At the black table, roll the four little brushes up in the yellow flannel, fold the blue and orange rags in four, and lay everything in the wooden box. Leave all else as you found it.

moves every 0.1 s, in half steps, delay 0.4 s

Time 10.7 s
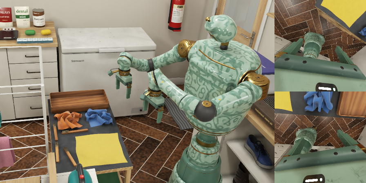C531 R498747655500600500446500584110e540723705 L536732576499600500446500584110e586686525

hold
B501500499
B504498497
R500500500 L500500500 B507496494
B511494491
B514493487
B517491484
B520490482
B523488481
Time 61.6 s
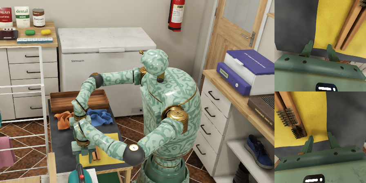C531 R444787594502600501404502472048e457734664 L455786543502600501596498527048e514732501

L500500500
hold
hold
hold
R500502500 L502502501
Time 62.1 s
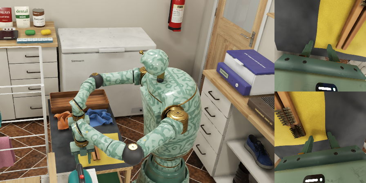C531 R442787594505600501404505472048e457734663 L455786542504600501596496527048e513732502

R500506500 L503504500
R502508501 L503506500
R502508501 L502508501
R502506501 L503508502
R502506501 L502506501
L503506500
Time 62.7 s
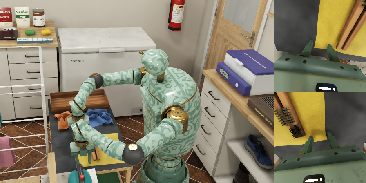C531 R442788594504600502404505472048e457734663 L455787542504600501596496527048e513732502

hold
hold
R504506501501500498495 L504506501501500496495
R506506502 L506506502
R509506504501500496495 L510506503501500496495
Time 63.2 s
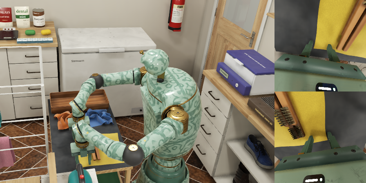C531 R442788594504600501404504472048e457735663 L455788542503600501596497527048e513733502

R512506504 L512506504
R514506505503500495495 L515506503502500494495
R517506504 L517506504
R517506504502500494495 L517506504502500494495
R518506506 L517506504
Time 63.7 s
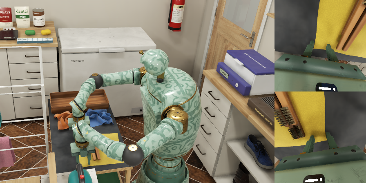C531 R442788594504600501404504473040e457735664 L455788542504600501596496527042e513732502

R517506504503498492495 L518506503502500494495
R517506504 L518506503
R517506504503500492495 L515506503502500494495
L515506503
R512506504503500495495 L513506502502498494495
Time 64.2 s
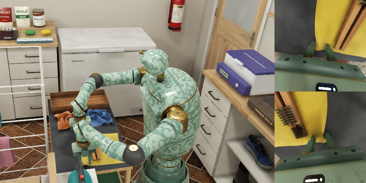C531 R445788595505600501404505473029e457735664 L457788543505600502596494527031e514732501

R512506504 L513506502
R512506504502500494495 L510506503502500494495
hold
R508506503502498497495 L509506501501500496495
R508506503502498497500
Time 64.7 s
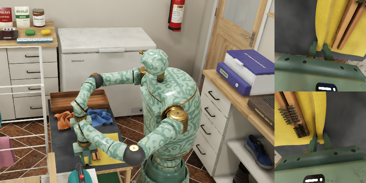C531 R446788595507600502404508473022e457734664 L459788544507600502596492527023e514732501

R508506503502500497496 L507506500501500496495
hold
R504506501502500497496 L504506501500500497496
hold
hold
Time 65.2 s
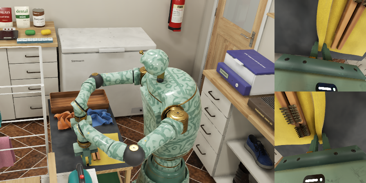C531 R447788595509600502404509472013e457734664 L460788544509600503596491527013e514732501

R504506501500500500492 L504504501501500498492
R504504501 L504504501500500500500
R503502502500498500497 L504502501500500500496
L504502501500500500500
R502502501500500500500 L503502500500500500495
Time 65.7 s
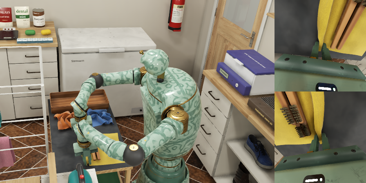C531 R447788595509600503404509473002e457734664 L460788544509600503596490527011e514732501

hold
hold
hold
hold
hold
hold
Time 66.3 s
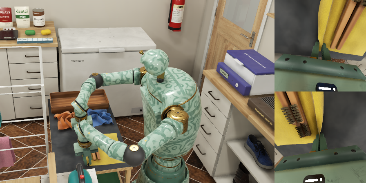C531 R447788595509600502404509473002e457734664 L460788544509600503596491527011e514732501

hold
R502500501499500504500 L503498500500500503500
R503496502497500508500 L503496500498500506500
R503492502499500509500 L504490501496500509500
R503488502497500510500 L504488501497500510500
R506488502496500512500 L503488500496500512500
R506490502496500512500 L503488500496500512500
R505490503497500515500 L504488501497500515500
R505490503494500518500 L507488500496500519500
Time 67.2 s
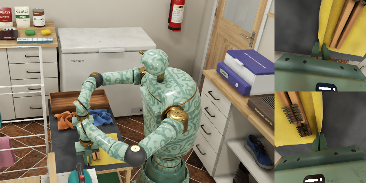C531 R448787596503600501404504473002e457734666 L460787544504600501596496527011e515732500

R508490503492500521500 L510488500494500523500
R509490504493500524500 L512488501494500523500
R509490504493500524500 L510488503494500523500
R508490503494500523500 L509490501494500523500
R507492505496500519500 L507492500494500518500
